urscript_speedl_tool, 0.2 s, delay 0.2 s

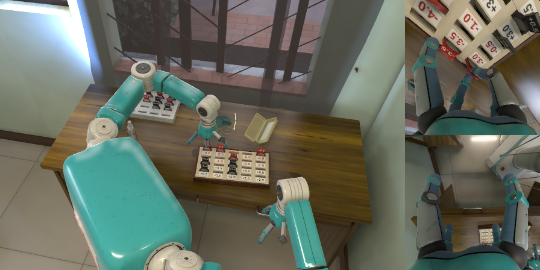R 239 1016 519, 0 100 0, -53 0 85, 126, tips 0 -73 123, 72 0 123, 0 72 123, -72 0 123. L 24 1133 960, 0 100 0, -12 0 -99, 0, tips 0 8 123, 75 0 121, 0 -6 123, -79 0 121. Base. Camera 1197, 0 75 67, 100 0 0

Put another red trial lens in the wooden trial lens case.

speedl(in_tool([0.000, 0.000, 0.000, 0.00, 0.00, 0.00]), a=5) # right
rq_move(0) # right
set_thumb([0.000, 0.000, 0.000]) # right
set_index([0.000, 0.000, 0.000]) # right
set_middle([0.000, 0.000, 0.000]) # right
set_ring([0.000, 0.000, 0.000]) # right
speedl(in_tool([0.000, 0.000, 0.000, 0.00, 0.00, 0.00]), a=5) # left
rq_move(232) # left
set_thumb([0.000, 0.017, 0.000]) # left
set_index([0.022, 0.000, -0.013]) # left
set_middle([0.000, -0.019, 0.000]) # left
set_ring([-0.010, 0.000, -0.006]) # left
set_base([0.000, 0.000, 0.00])
